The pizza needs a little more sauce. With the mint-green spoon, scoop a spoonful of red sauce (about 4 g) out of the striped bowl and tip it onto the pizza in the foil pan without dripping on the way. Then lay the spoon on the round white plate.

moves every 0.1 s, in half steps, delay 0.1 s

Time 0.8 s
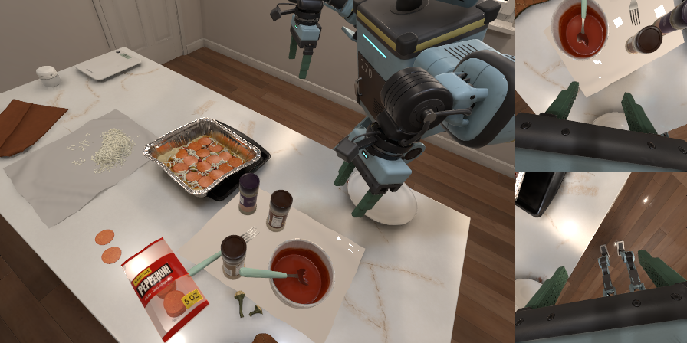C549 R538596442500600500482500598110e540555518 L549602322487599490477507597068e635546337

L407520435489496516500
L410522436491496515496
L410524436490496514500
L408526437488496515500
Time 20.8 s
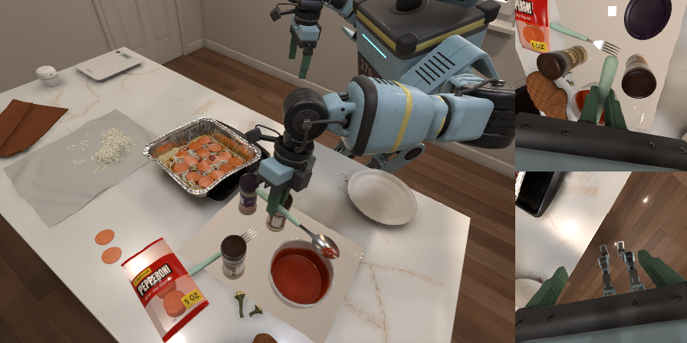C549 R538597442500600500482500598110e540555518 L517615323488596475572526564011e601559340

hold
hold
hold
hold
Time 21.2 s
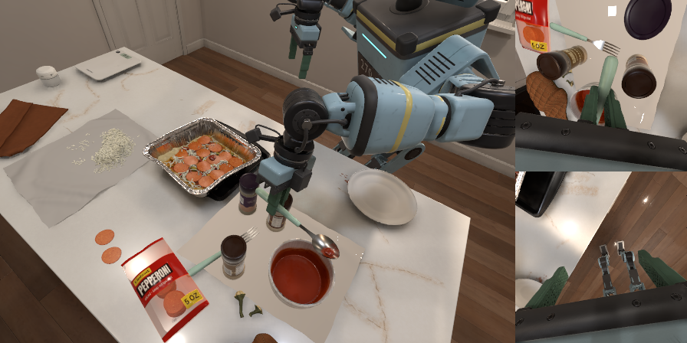C549 R538597442500600500482500598110e540555518 L517615323488596475572526564011e601559340

hold
hold
hold
L497500514500508500500
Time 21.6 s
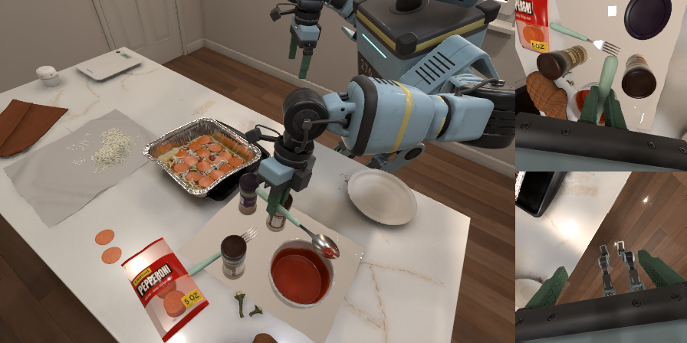C549 R538597442500600500482500598110e540555518 L517615323488596475572526564011e601559340

L493500530500516500500
L489500550500524500500
L483500563502530499500
L482500568502534499500
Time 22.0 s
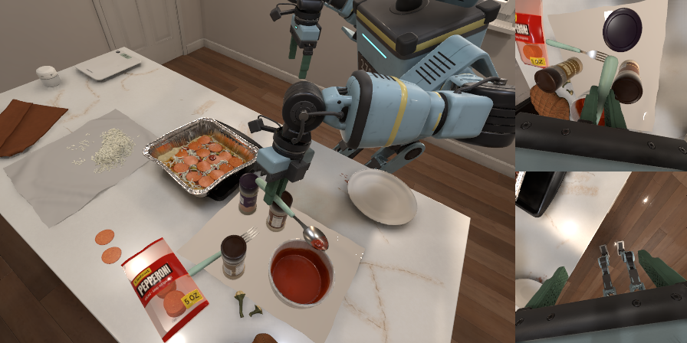C549 R538597442500600500482500598110e540555518 L516615331484596477580526554011e601559340

L484500569502534499500
L484500569500534500500
L484500569500534500500e489504505
L484500569502534499500e489506505
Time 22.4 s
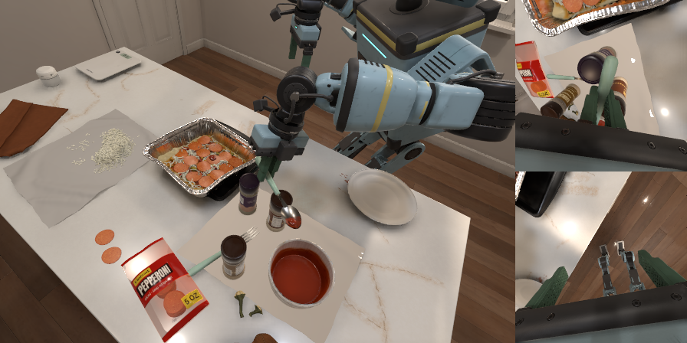C549 R538597442500600500482500598110e540555518 L512615347479596482592526531011e599557342

L485502566503534501500e486498509
L484500569501534502500
L485500571500536500500
L484500569502534499500
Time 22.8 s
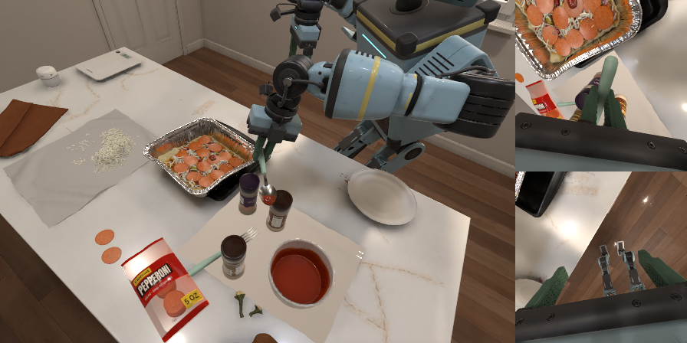C549 R538597442500600500482500598110e540556518 L509615362475596488596526506011e596557344

L484500569502534499500
L484500569500534500500
L484500569501534502500
L486500568501534502500
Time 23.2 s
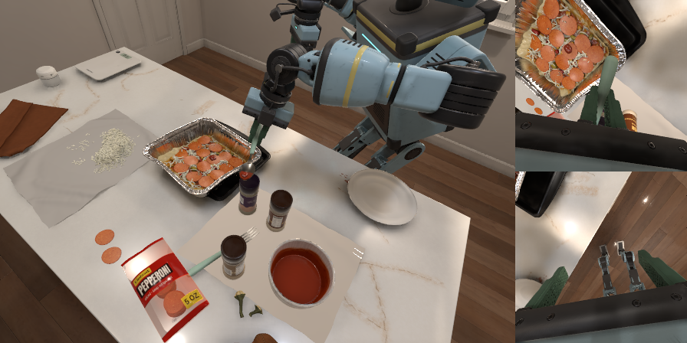C549 R538597442500600500482500598110e540555518 L506615377473596496595525481011e591556348

L487500570500534500500
L485500571502534499500
L483500570503532501500e471510521
L477498569513524501500
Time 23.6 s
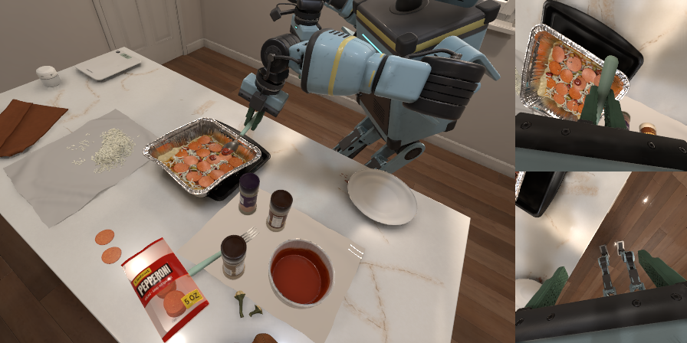C549 R538597442500600500482500598110e540555518 L503615393473596504587526457011e585556353

L468498565524512504500
L463496554531498504500
L465492541535490504500
L470486516544482506500
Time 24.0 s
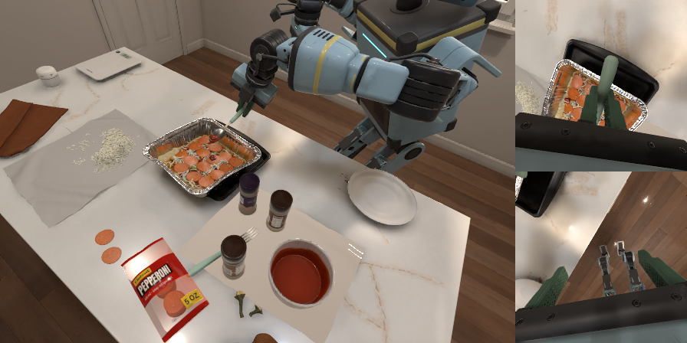C549 R538597442500600500482500598110e540555518 L496614406472593523584535458011e579560357

L475480497554478506500
L477476486558478506500
L477476486558476506500
L475474487556476507500
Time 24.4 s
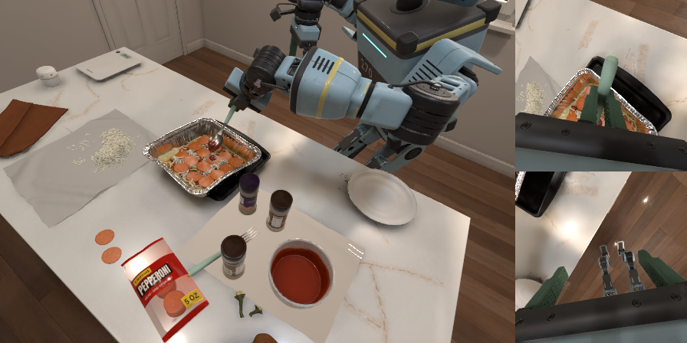C549 R538597442500600500482500598110e540555518 L490610406463577552586549489011e582568351

L477474486556478507500
L478472483558478506500
L477472482558476506500
L475472483556476507500
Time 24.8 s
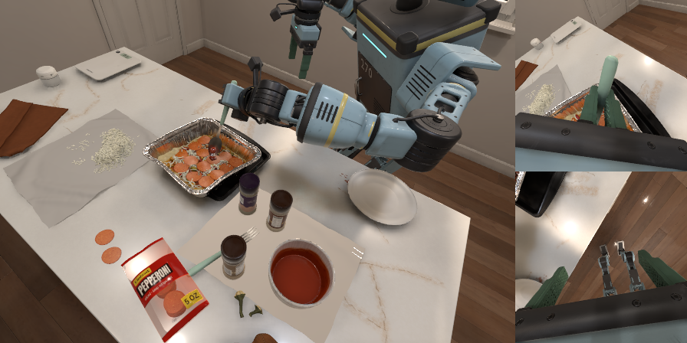C549 R538597442500600500482500598110e540555518 L485604402449548572583549526011e587579345

L478474483553480505500
L485484488533488503500
L495494496
hold
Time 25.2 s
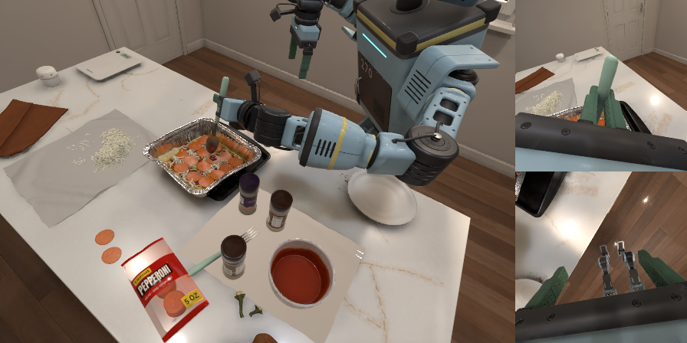C549 R538597442500600500482500598110e540555518 L481599399439523576577539550011e590587342

L501500502500500500500
hold
hold
hold
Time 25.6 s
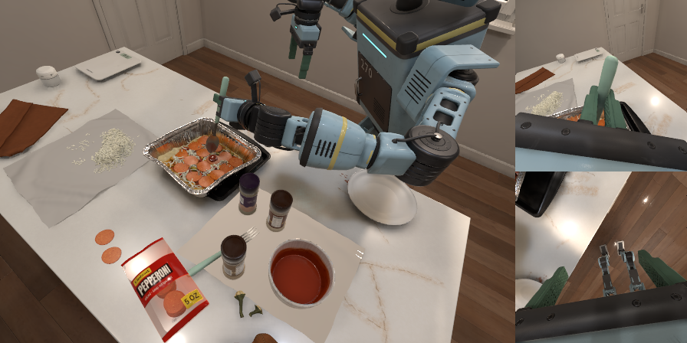C549 R538597442500600500482500598110e540555518 L481599399439523576577539550011e590587342

hold
hold
hold
hold
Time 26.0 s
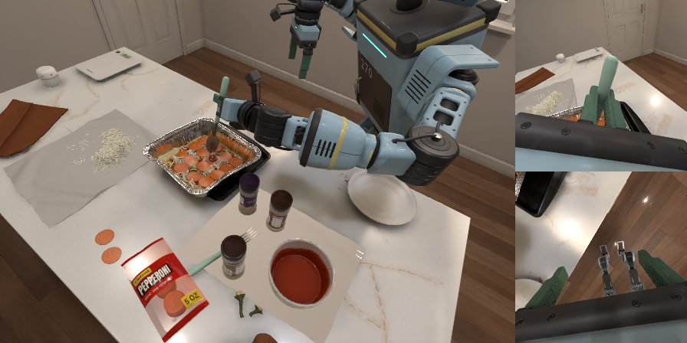C549 R538597442500600500482500598110e540555518 L481599399439523576577539550011e590587342

hold
hold
hold
L509462477500494496500
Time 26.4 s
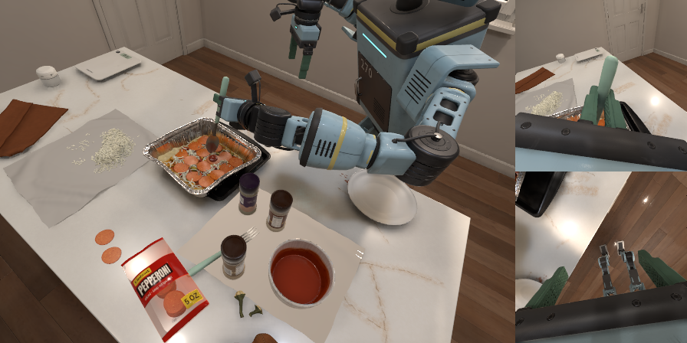C549 R538597442500600500482500598110e540555518 L481599400439523576577539550011e590587342

L518426453499490491500
L523412443499488491500
L525424439500488488500
L531448426500488488500
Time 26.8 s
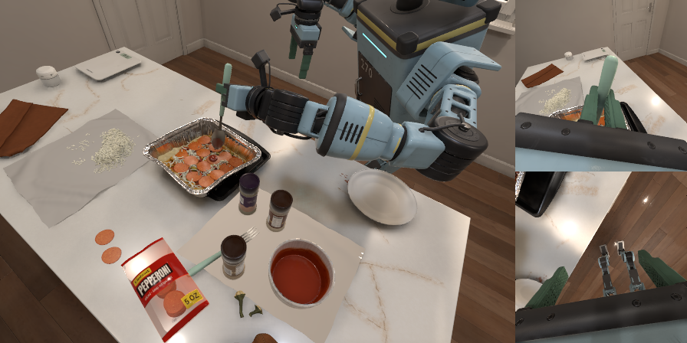C549 R538596442500600500482500598110e540555518 L485585390435527571575535556011e595579339

L540474413500488488500
L545492406500488488500
L546498405500488488500
L546502405498488489500
